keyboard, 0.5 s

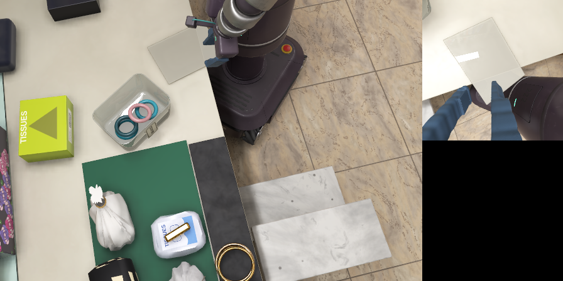R -19 1086 700, -26 92 31, -9 -34 94, 45. Camera 1876, -1 94 35, 100 1 0

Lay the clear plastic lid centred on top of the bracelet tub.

> d36 f4 s2 i15 q10 j9
